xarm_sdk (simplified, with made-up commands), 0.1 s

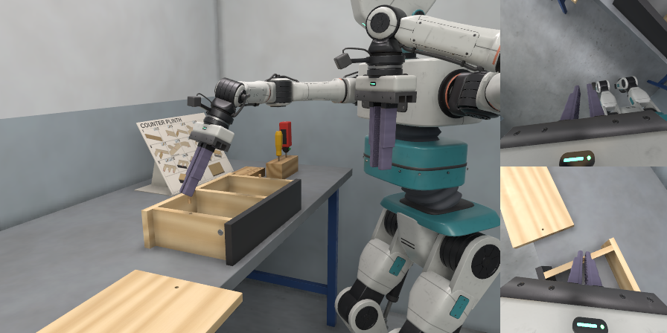R 694 18 159, 48 12 -87, 25 -97 0, 6. L 353 294 248, 0 0 -100, 0 -100 0, 18. Base. Camera 834 968 420, -29 -93 -21, -95 31 -3
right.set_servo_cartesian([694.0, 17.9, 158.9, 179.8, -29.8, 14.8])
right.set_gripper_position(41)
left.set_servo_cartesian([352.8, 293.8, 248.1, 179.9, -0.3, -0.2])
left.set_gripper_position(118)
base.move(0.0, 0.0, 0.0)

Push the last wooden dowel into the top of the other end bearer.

right.set_servo_cartesian([694.0, 15.7, 159.0, 180.0, -29.8, 14.8])
right.set_gripper_position(0)
left.set_servo_cartesian([353.7, 292.0, 248.1, 180.0, -0.2, -0.2])
